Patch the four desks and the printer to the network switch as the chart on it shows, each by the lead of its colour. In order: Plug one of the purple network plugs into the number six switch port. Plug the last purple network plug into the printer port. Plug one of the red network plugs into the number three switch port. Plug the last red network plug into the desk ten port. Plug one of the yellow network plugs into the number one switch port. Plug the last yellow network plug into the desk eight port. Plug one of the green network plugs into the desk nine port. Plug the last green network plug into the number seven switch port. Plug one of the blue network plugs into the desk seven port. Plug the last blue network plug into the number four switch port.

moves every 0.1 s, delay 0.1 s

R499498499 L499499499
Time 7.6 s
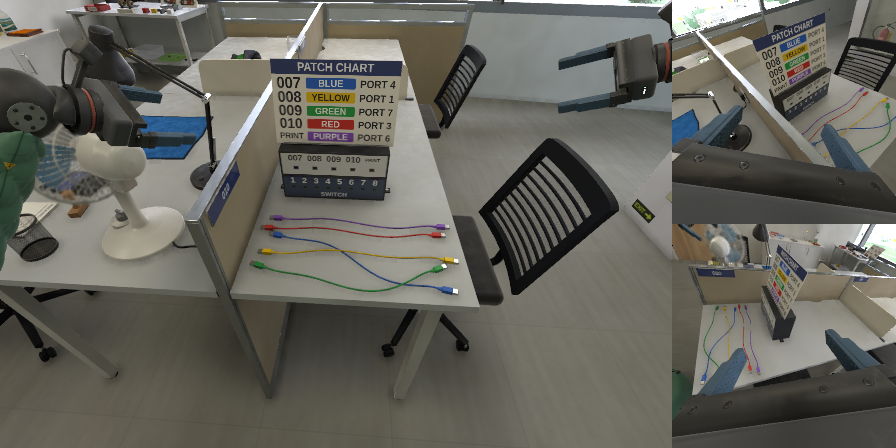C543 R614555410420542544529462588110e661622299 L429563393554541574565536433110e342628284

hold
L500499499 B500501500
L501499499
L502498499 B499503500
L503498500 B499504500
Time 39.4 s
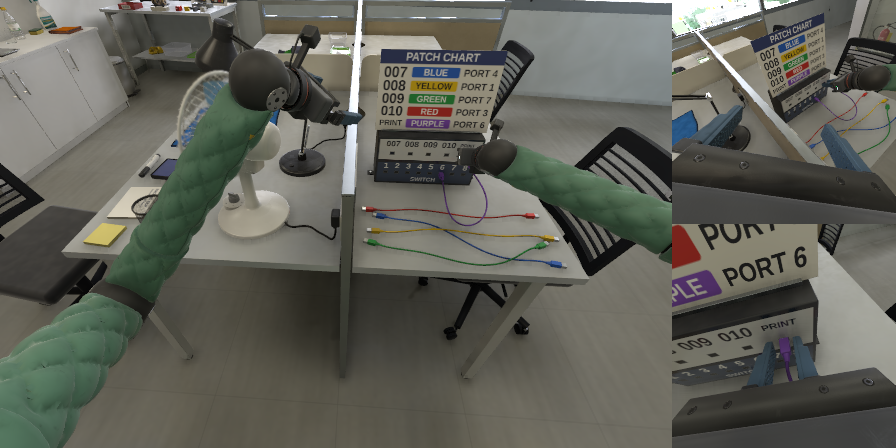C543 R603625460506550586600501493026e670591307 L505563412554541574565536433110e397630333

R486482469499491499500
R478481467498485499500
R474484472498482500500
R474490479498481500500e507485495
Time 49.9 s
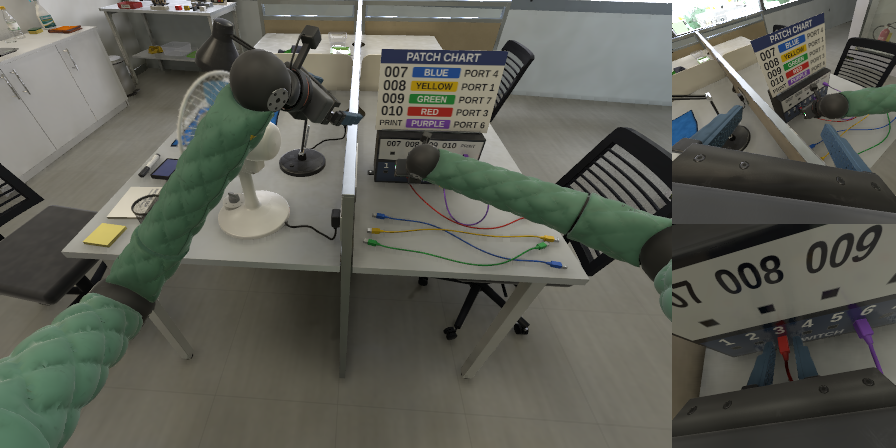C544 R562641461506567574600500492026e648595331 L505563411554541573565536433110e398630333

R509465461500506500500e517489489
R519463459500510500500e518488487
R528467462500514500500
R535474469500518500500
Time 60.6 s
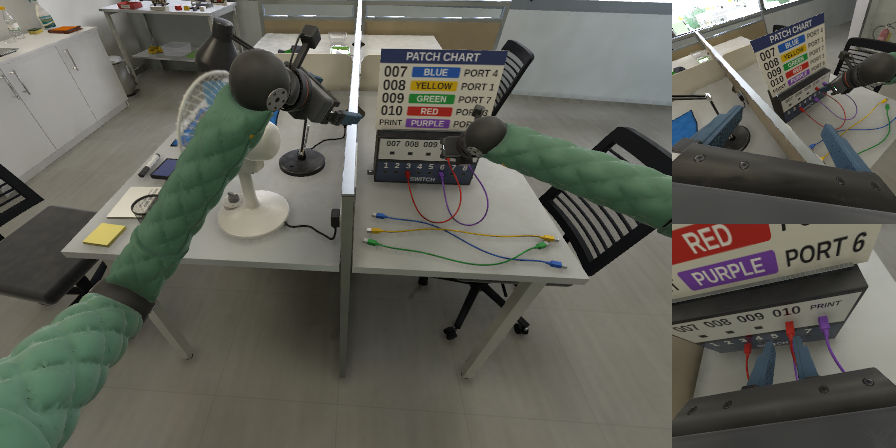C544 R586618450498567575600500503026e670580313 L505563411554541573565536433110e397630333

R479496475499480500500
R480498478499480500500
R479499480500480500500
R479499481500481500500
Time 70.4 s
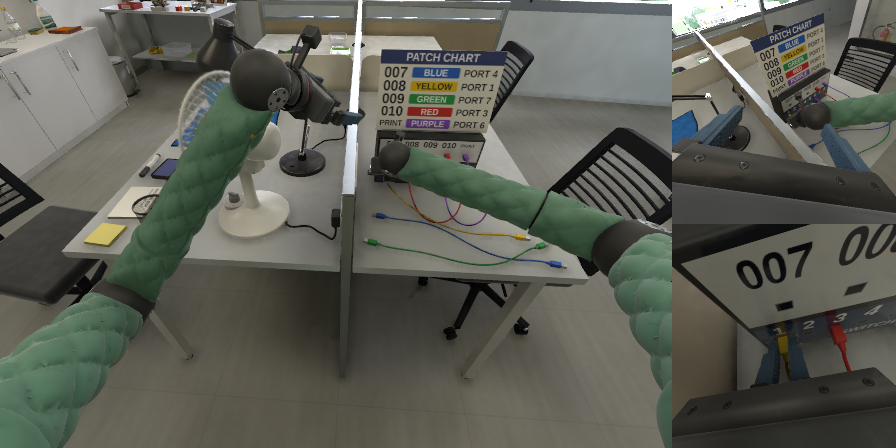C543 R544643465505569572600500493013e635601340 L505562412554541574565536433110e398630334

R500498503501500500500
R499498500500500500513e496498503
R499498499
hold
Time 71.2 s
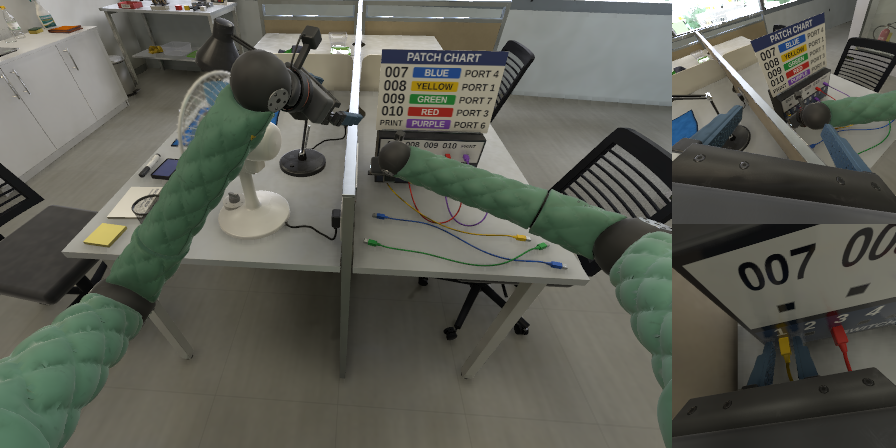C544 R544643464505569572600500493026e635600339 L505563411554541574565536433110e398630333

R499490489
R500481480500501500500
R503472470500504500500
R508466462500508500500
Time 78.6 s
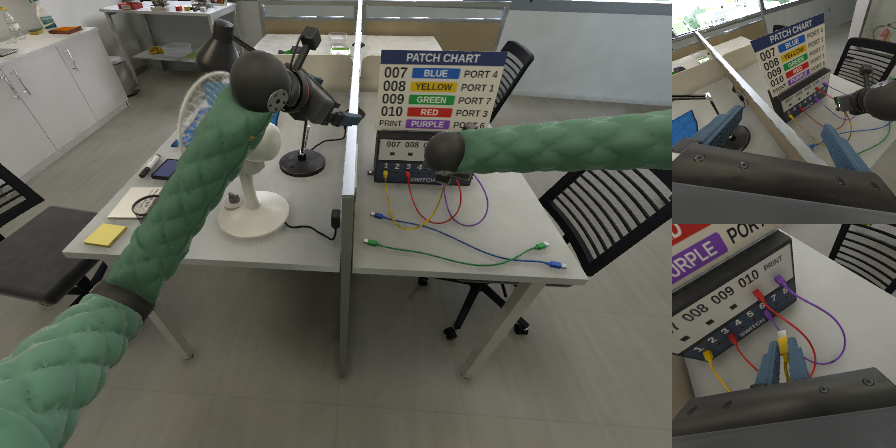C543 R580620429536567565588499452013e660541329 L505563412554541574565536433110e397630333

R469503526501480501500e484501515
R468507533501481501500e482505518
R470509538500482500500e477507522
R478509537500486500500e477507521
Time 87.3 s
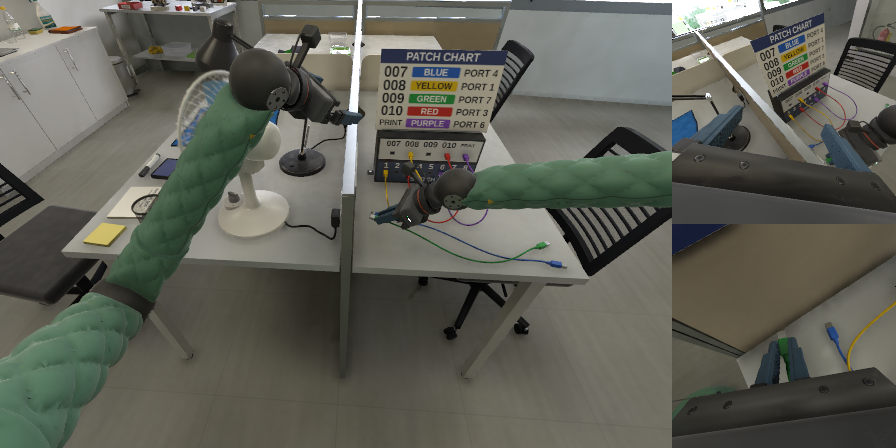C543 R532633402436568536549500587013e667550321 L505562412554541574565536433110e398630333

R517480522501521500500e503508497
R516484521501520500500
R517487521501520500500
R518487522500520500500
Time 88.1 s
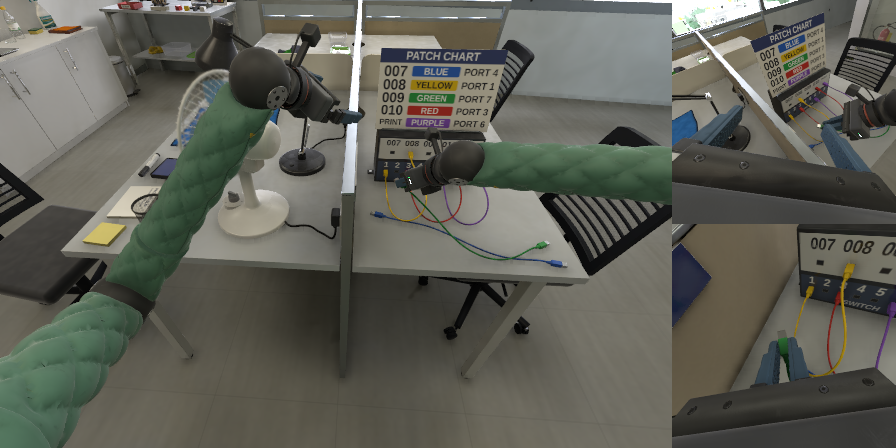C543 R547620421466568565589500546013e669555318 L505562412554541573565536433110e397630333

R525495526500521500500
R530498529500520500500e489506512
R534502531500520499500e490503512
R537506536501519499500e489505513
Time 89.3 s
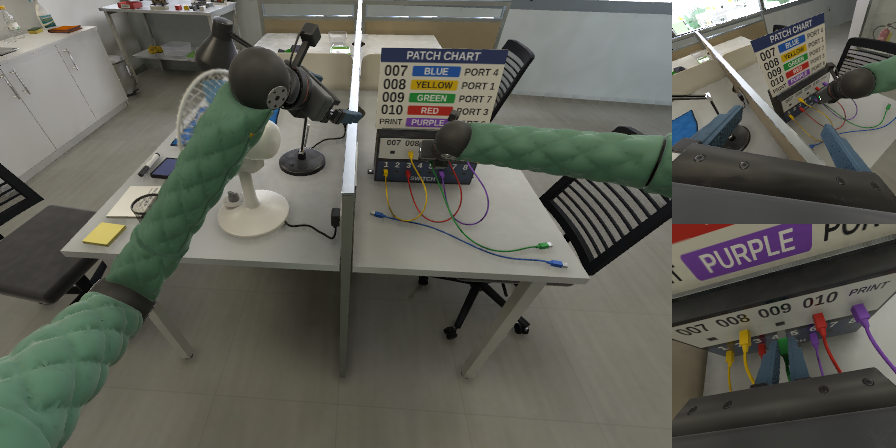C544 R575625456506568573600500492013e660559329 L505562411554541574565536433110e398629333

R499498499
hold
R499499501
R499499505
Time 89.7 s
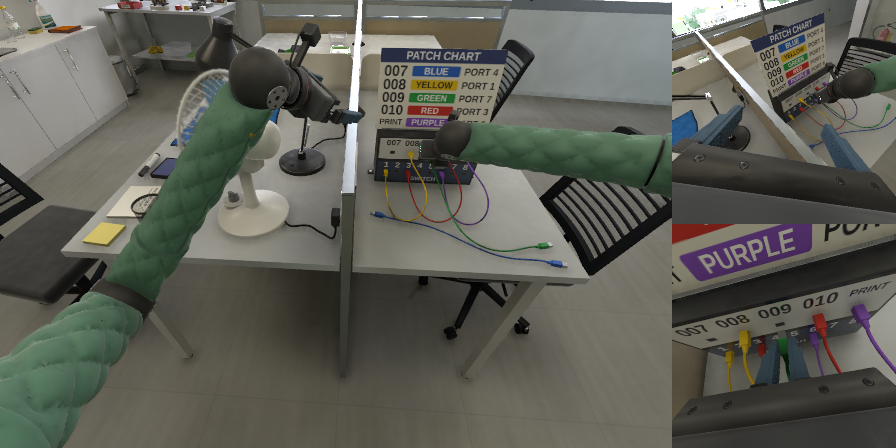C544 R575625456506568573600500492013e660559329 L505562411554541574565536433110e398629333

R499498507
R499498506
R500498505
R500498504e492498508
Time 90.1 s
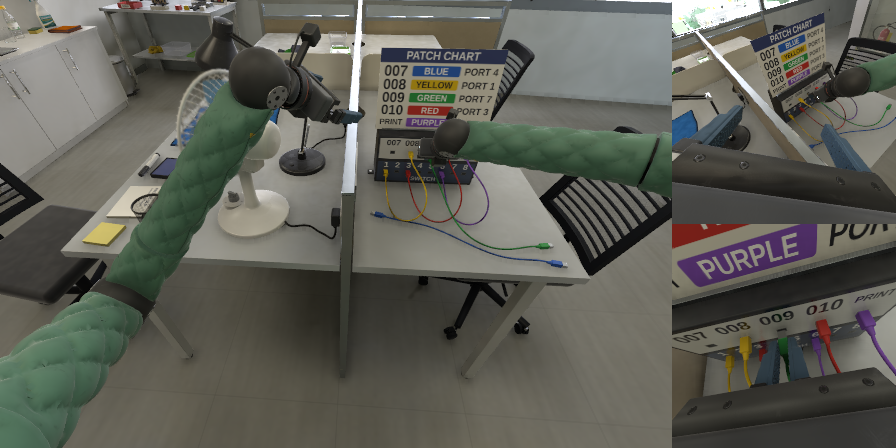C544 R575625459506568573600500493013e659560330 L505562411554542573565536433110e398629333

R500497503e493498507
Re493501507
hold
hold
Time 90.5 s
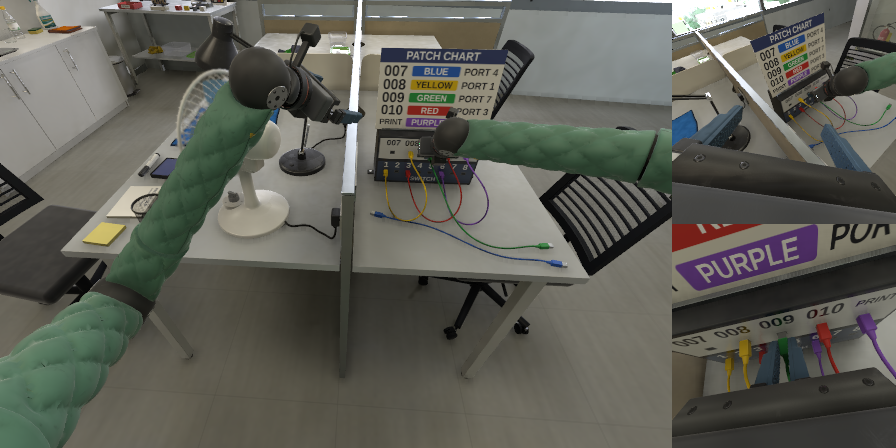C543 R575625460506568573600500493013e658558331 L505562412554541574565536433110e398629334

hold
R500498504
R500498508
R500498511
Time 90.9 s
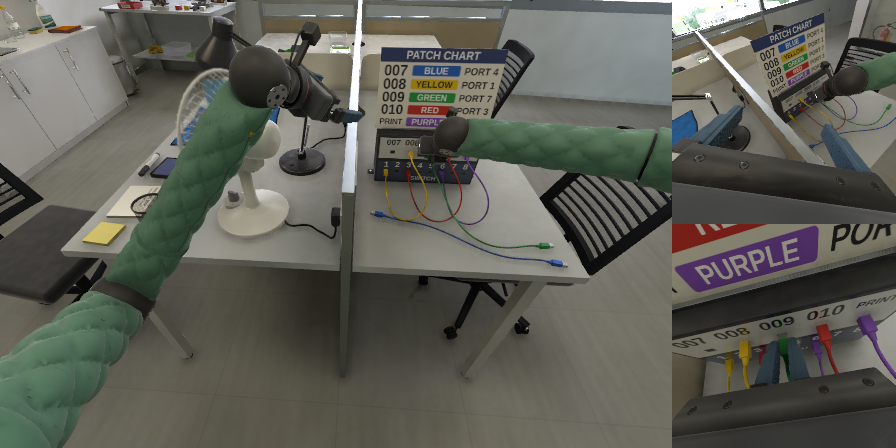C543 R576625461506568573600500493013e658558331 L505562412554541574565536433110e398629334

R500498511
R500498510
hold
hold
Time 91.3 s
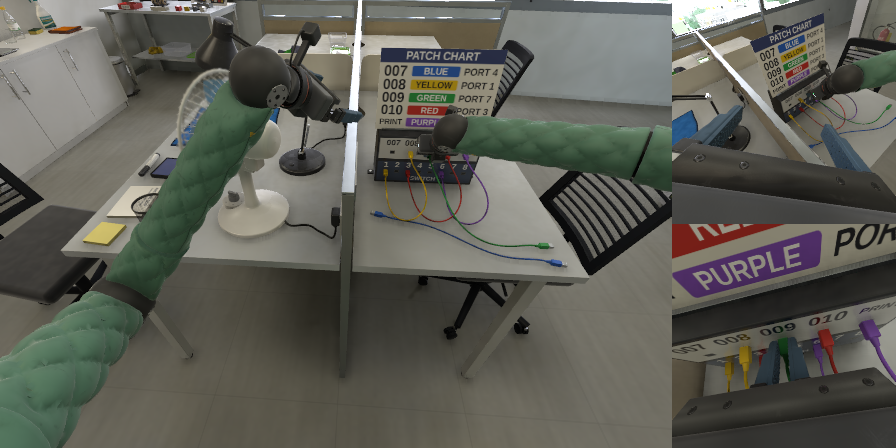C543 R576625463506569572600500493013e657558333 L505561412554541574565536433110e398629334

R500498503501500500500
R500498499500500500513
hold
R499498499
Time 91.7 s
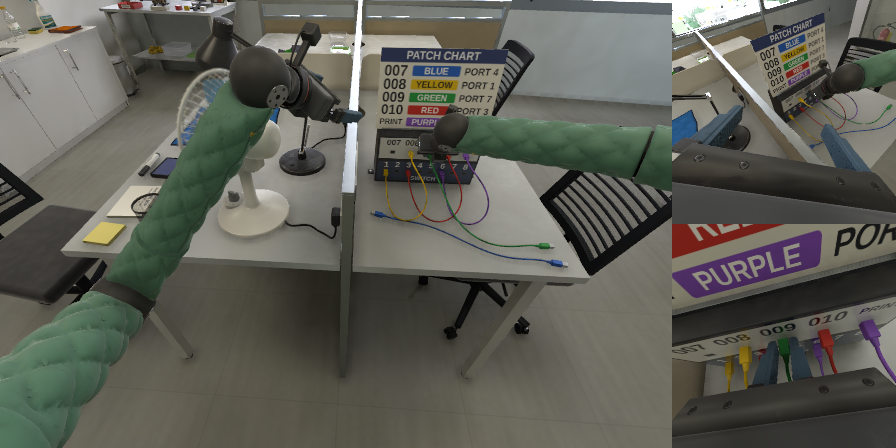C543 R576625463506570572600500492025e657558332 L505562412554542573565536433110e398629334

hold
hold
hold
R499497497
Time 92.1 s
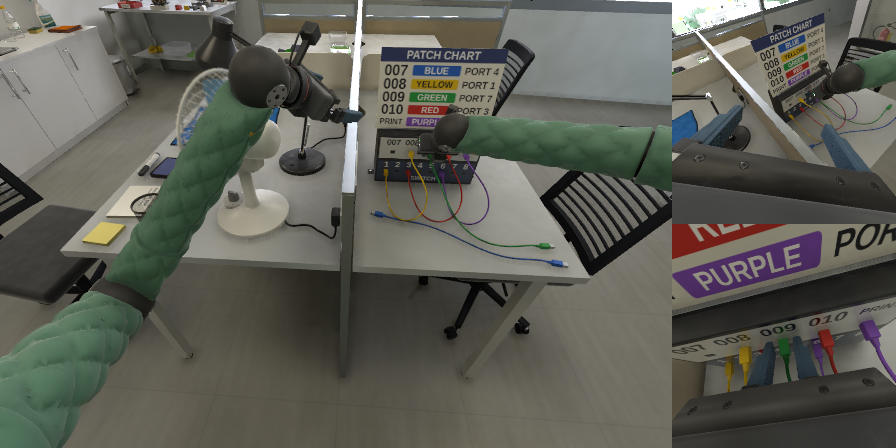C544 R576624462506569572600500493026e657558332 L505561411554541574565536433110e398629334

R500491489500501500500
R502484479500503500500e505496495
R508478467500509500500e510494490
R514477459500514500500e512492488
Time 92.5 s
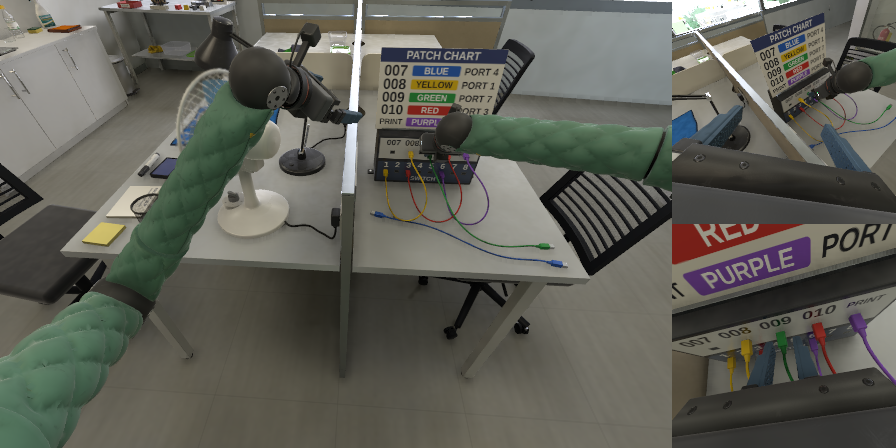C544 R577622457508569572599500489026e659558329 L505563411554542573565536433110e398630333

R518483459500517500500
R521489464500518500500
R521494470500519499500
R523497471500520499500
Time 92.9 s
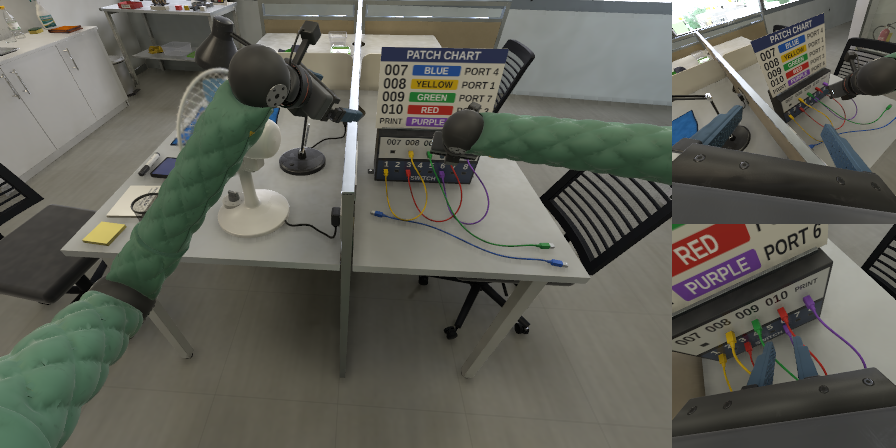C543 R584615441524569568594501466026e665555323 L505561412554541574565536433110e398629334

R522499473500519499500e502502498
R523500473500519500500e500502499
R523501474500520500500e500503500 Le501501499
R523502474500520499500
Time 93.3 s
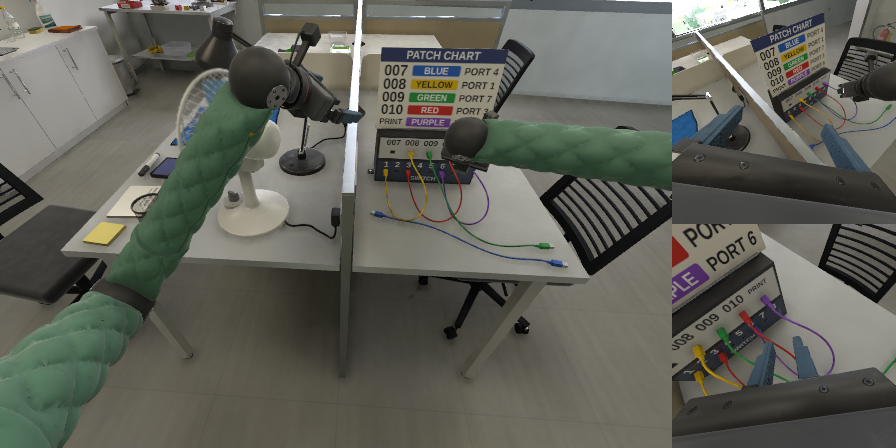C544 R594616430542569559581501442026e668556320 L505563412554541573565536433110e398630333

R523505475500519499500
R524503475500519499500
R525505475500519499500
R525506474500519499500
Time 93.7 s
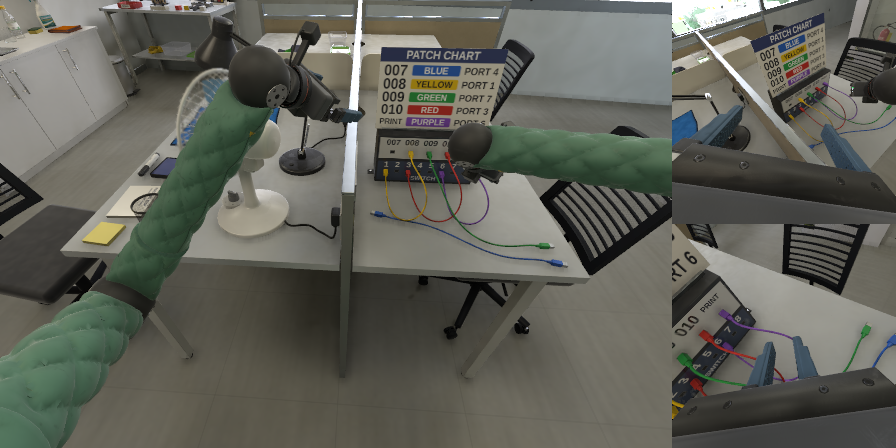C543 R604617420557568546563500422026e670556318 L505562412554542573565536433110e398629334

R525508474500520500500e502506497
R526510474500520500500e502505497
R527511474500519499500
R528513474500519499500
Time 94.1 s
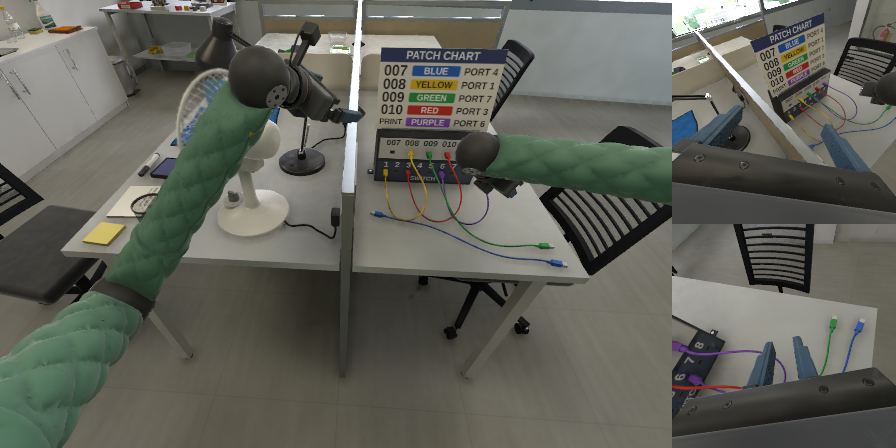C543 R615621410568568529539501408026e672558314 L505561412554541574565536433110e397629334

R528516474500519500500
R530519474500519500500
R532525475499518499500
R532528477499517499500
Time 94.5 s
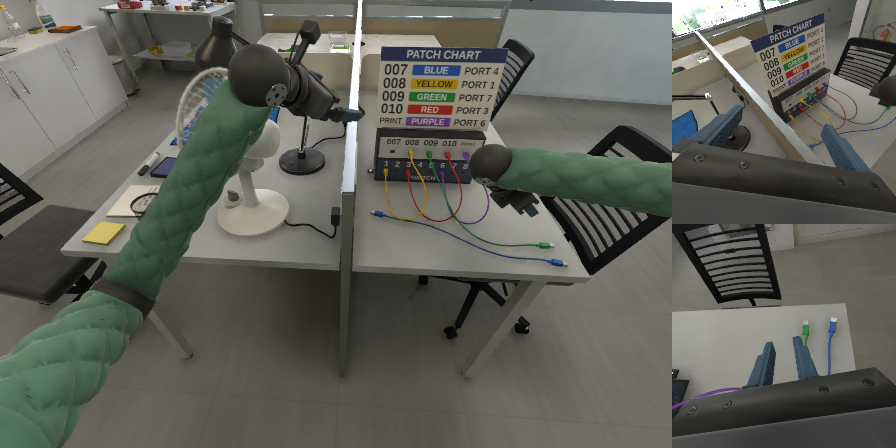C543 R627629399573568510513501401026e676562309 L505561412554541573565536433110e398629334

R528529482500513499500
R521525488500508500500e501506497
R513519494e499506500
R507511497500501500500e498506502
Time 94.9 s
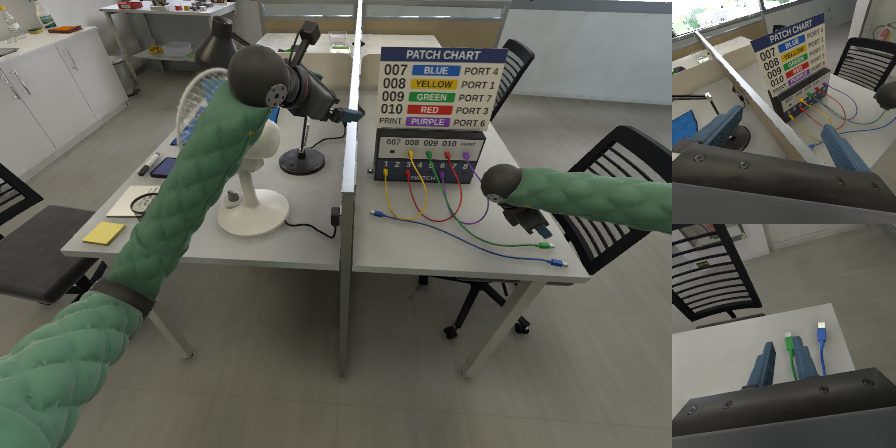C543 R638641393574567497496500400026e678566304 L505561412554542573565536433110e397629334

R502506498e497505504
hold
R499498500
hold
R500499499
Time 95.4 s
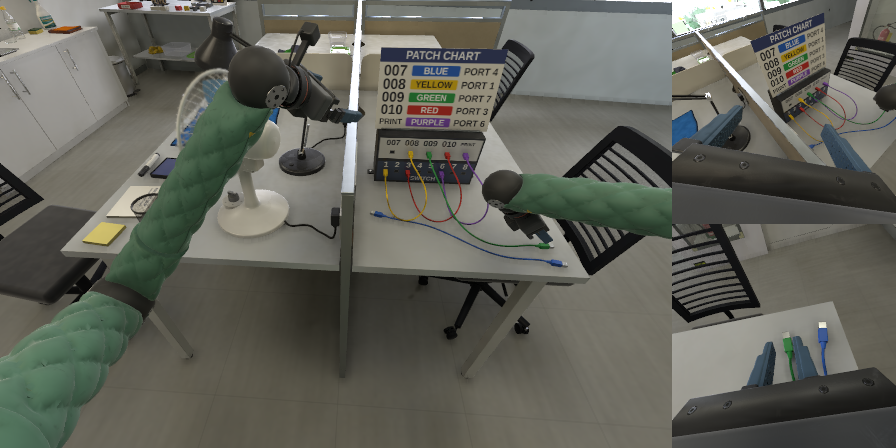C543 R640644393574567497496500400026e678567304 L505562412554541574565536433110e397629334

R503507497500501500500
R507515496500502500500
R507516496
R503512497
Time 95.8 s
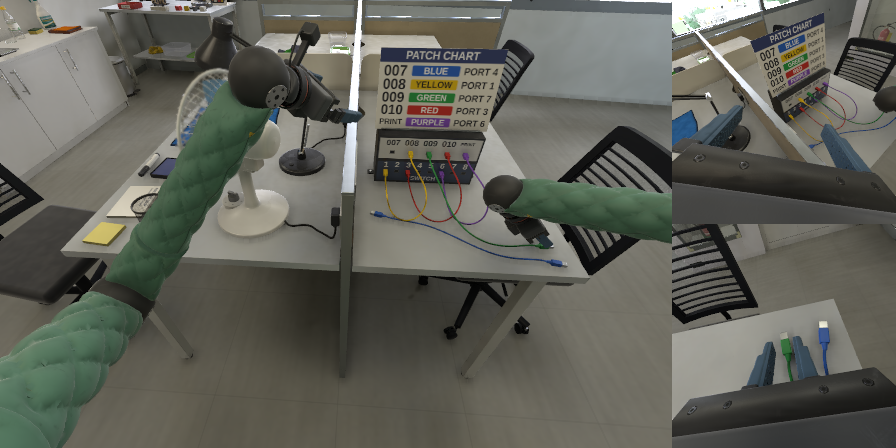C543 R642648392574567495494500400026e678568303 L505562412554541574565536433110e397629334

R500507498501500500500
R499503499
R499500499
hold
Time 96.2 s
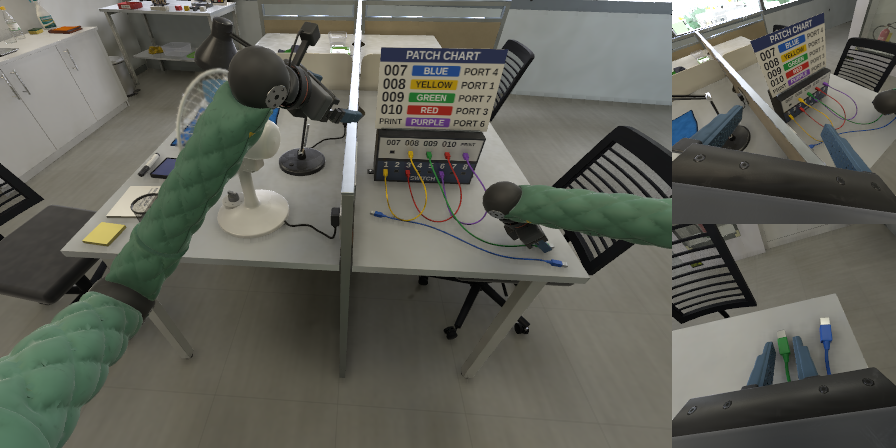C543 R642652392574567496494500400026e678569303 L505562412554541574565536433110e397629334

R500499499500500500474
hold
hold
hold
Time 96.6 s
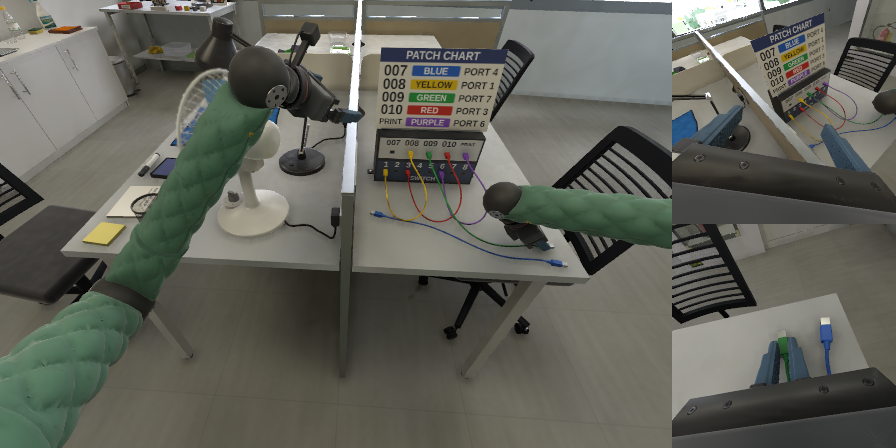C543 R642652392574567496494500400013e678570303 L505562412554541574565536433110e397629334

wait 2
R498485499
R497471501500498500500
R492457506500492500500
R486451511500487500500e501483502
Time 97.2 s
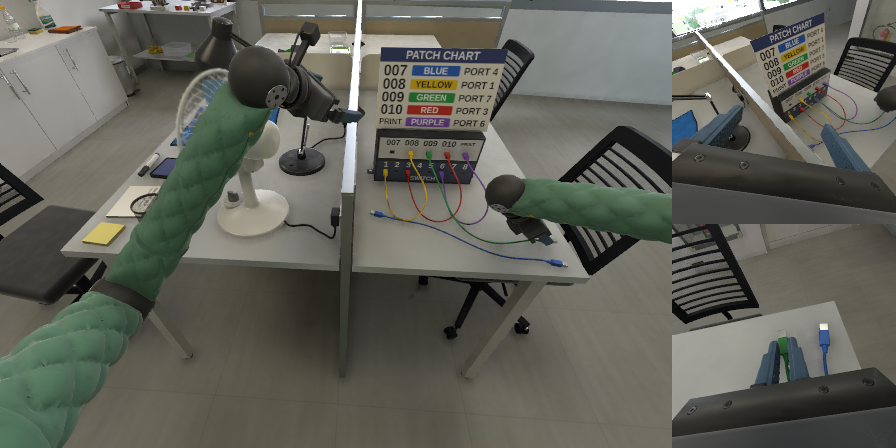C543 R642645392574568497496500400013e679568302 L505562412554541573565536433110e397629334

R482454514500483499500e499482505
R480463516500481499500e498488505
R480474517500480500500e498494504
R480479517500480500500e499495503
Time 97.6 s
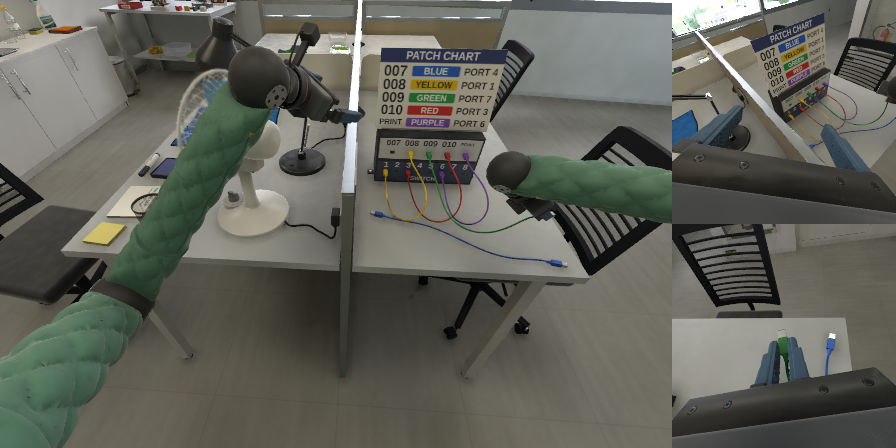C543 R634629399572567516521500402013e680561302 L505562412554541574565536433110e397630334

R480482516500479500500e499496502
R480483516500480500500e499493503
R480485517501480500500
R479487517500480500500
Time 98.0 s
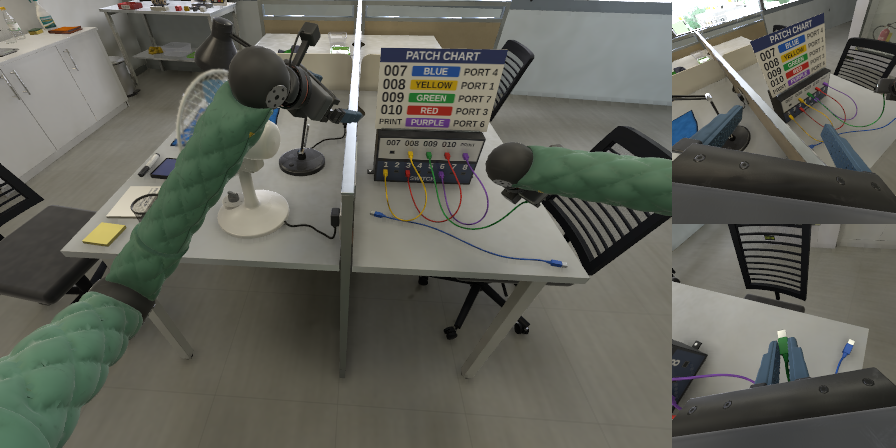C543 R626621406565567536549500413013e680558301 L505561412554541574565536433110e397629334

R480487517500480500500
R480488518500480500500
R479489519501479500500
R479489520501479501500
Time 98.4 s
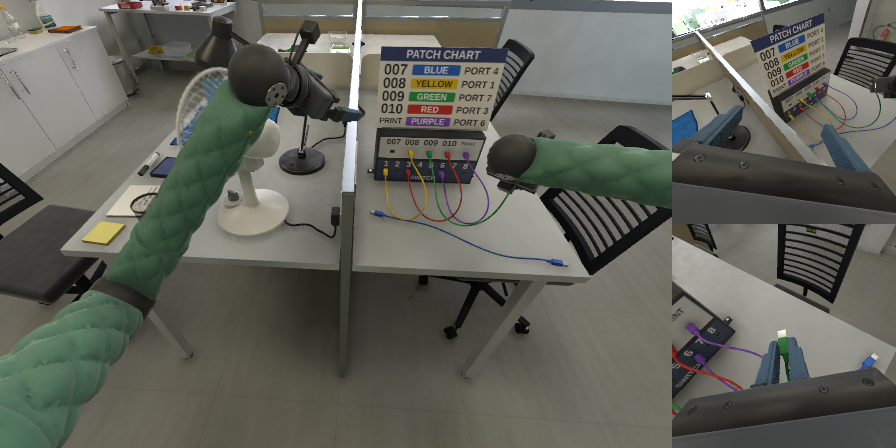C543 R618617414552567553572499430013e681556301 L505561412554541574565536433110e397629334

R480491520500480501500
R479491523500480500500e496497507
R478493525500480500500e494495511
R478494528500480500500
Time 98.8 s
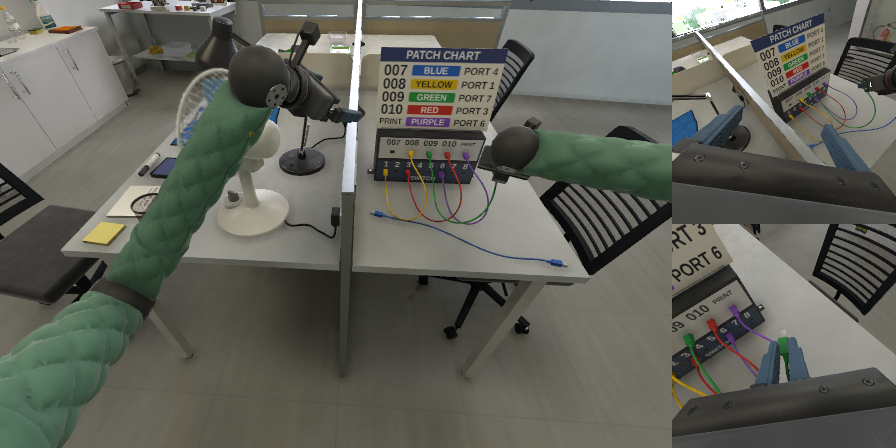C543 R610614424534567565589499454013e681555301 L505562412554541573565536433110e397630334

R477498533500480501500
R476503539500480501500
R478517539501481500500
R482530536501484500500e482509527
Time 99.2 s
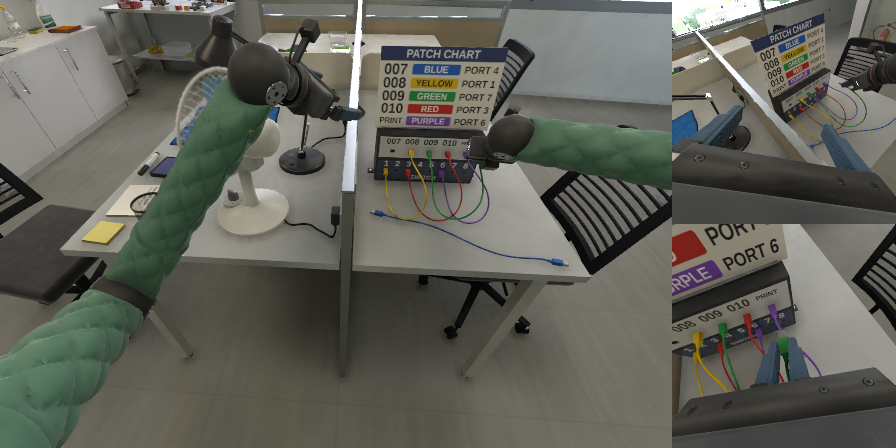C543 R601614439514568572598500481013e678553306 L505561412554541574565536433110e398629334

R490543527500491500500
R495549519500496500500
R499544514
R501534514
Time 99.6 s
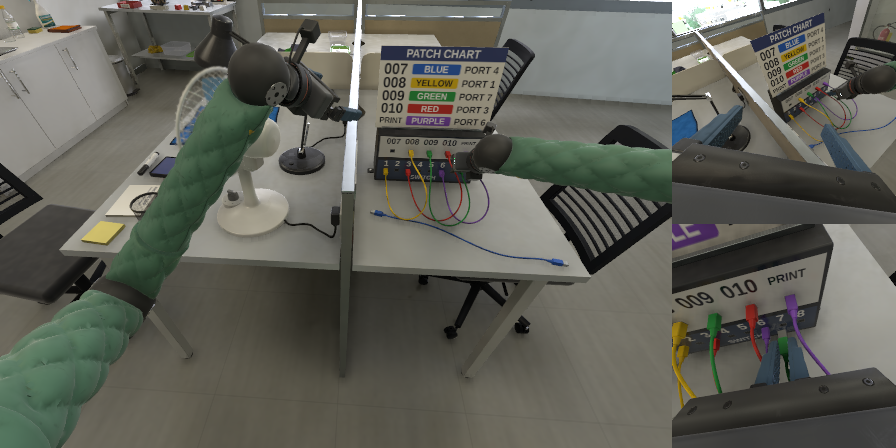C543 R597632449506568573600499493013e672559314 L505561412554542573565536433110e398629334

R501521512e487510515
R500512509
R500505505
hold
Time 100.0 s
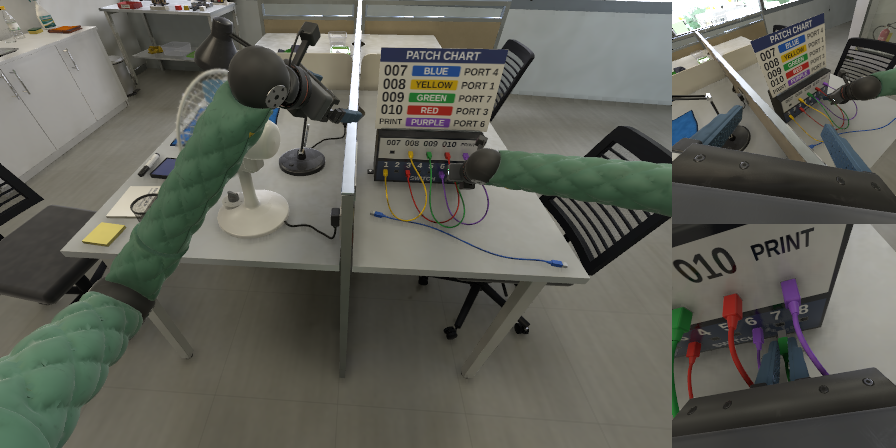C543 R598642454506568574600499493013e669564318 L505562411554541574565536433110e397629333

hold
hold
R499497502500500501500
R499497506
R500498507
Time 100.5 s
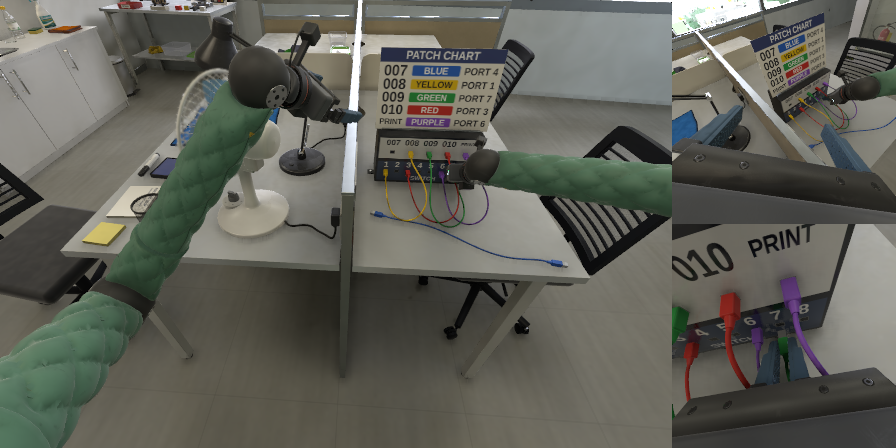C543 R598642455505568574600500493013e668565319 L505562412554541574565536433110e397629334

R500498506
R500498504
R500498504
hold
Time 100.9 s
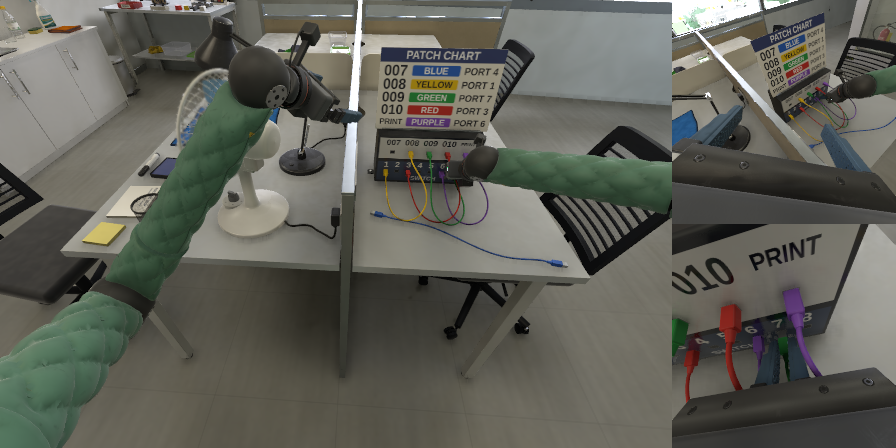C544 R598642458505568573600501493013e667565320 L505562412554541574565536433110e397629334

hold
R500498501
hold
R500498502
R500498505
R500498508
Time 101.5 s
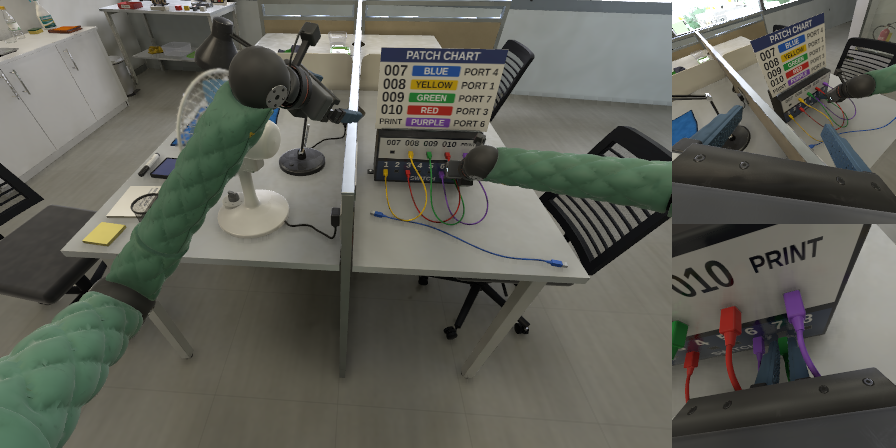C543 R598642459505568573600501493013e667565321 L505562412554541574565536433110e397629334

R500498510
R500498512
R500498510
hold
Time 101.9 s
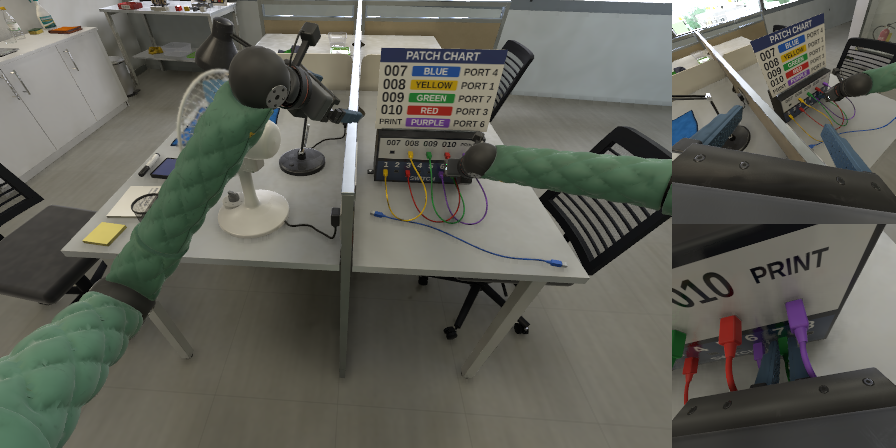C543 R598642461505569572600500493013e665565323 L505562412554541574565536433110e398629334

hold
R500498504502500500500e494500507
R500498500501500500513
R500498499500500500500
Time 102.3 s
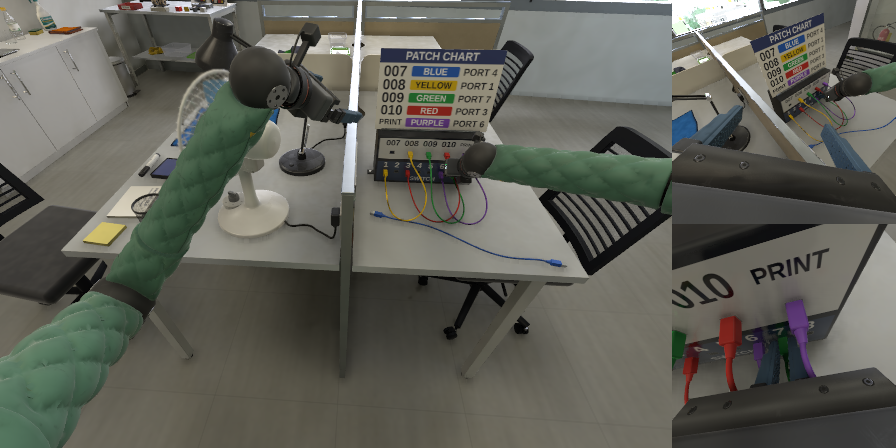C543 R598642461505569572600500493013e665564324 L505562412554541574565536433110e398630334

hold
hold
hold
R499497498
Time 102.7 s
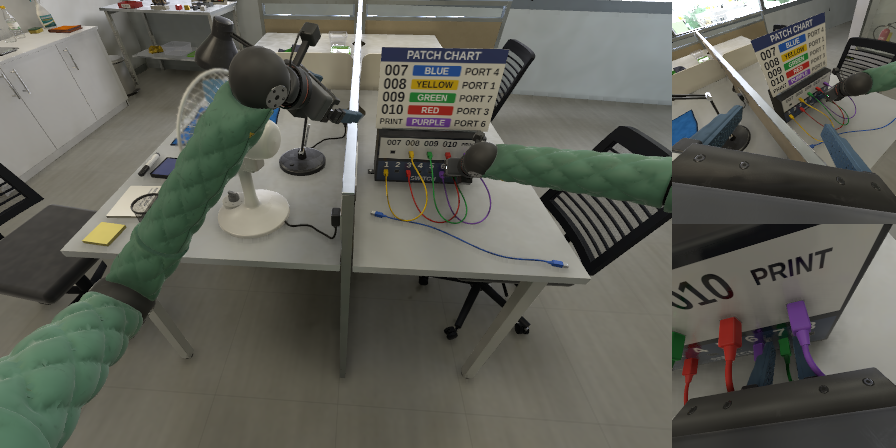C544 R598642461505569572600501493025e665564322 L505562412554542573565536433110e397629333

R499496497
R498490490
R498481481
R498471471
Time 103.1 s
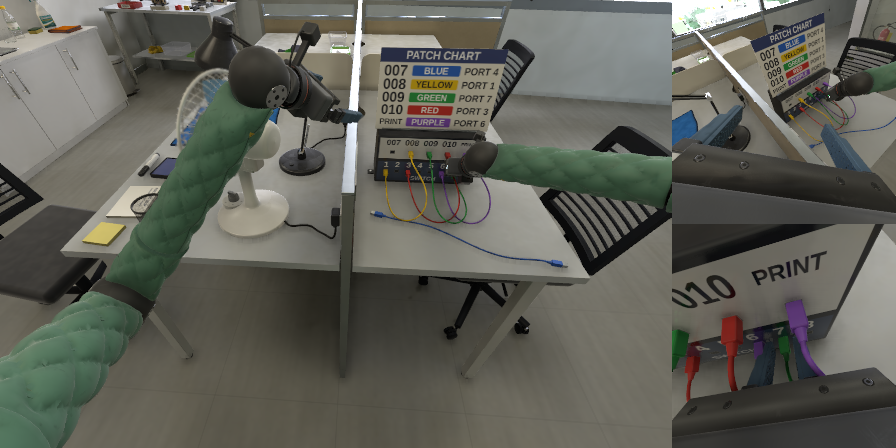C544 R598641459505569572600501493025e666563321 L505562411554542573565536433110e397629333

R498464464e515488482
R496461460e515486481
R494463461500499500500e514487481
R488467464500494500500
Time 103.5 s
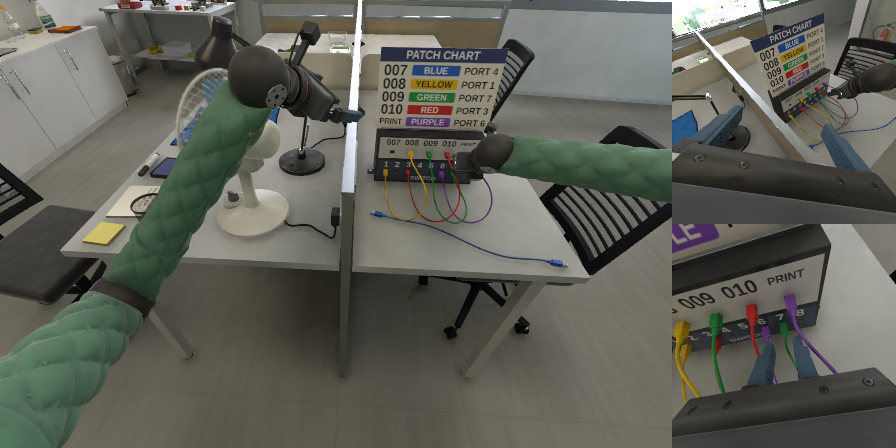C543 R597627446505569573600500493026e674558312 L505561411554541574565536433110e397629334

R481473470500488500500
R476482477500483500500
R473490485500482500500
R472495489500481500500
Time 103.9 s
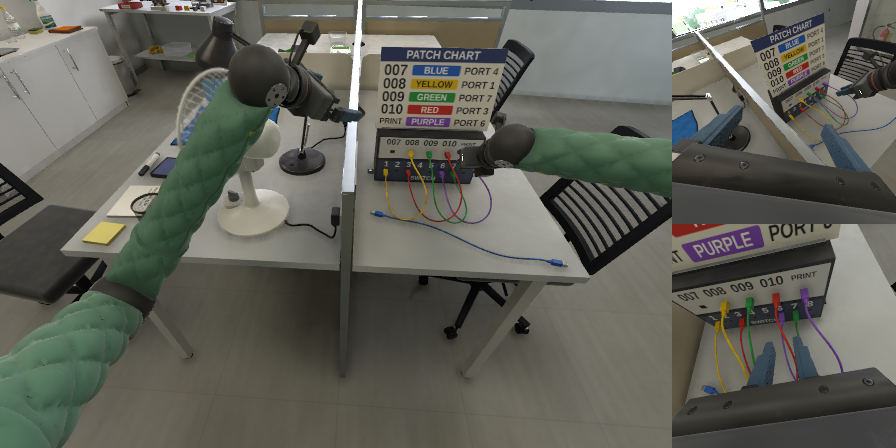C543 R590616434494568573600500507026e679554304 L505561412554541574565536433110e397629334

R473497492501481500500e498496504
R473498492501481500500e497495506
R472499492501481501500e495496509
R471502492500481501500
